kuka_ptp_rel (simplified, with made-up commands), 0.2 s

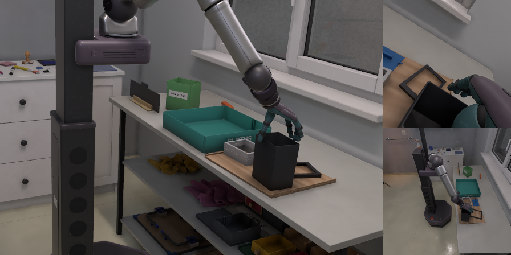R joints 71 69 17 77 45 29 -102, 441 -430 162, 2 9 -100, 100 -4 2, 96, tips 15 -15 122, 21 106 124, 4 108 125, -13 109 121, -28 107 101. Torso joints 881. Base. Camera -488 -1629 660, 44 84 -31, 90 -44 7

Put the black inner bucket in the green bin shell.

PTP_REL {A1 0.01, A2 0.17, A3 0.02, A4 -0.15, A5 -0.05, A6 -0.01, A7 -0.01}
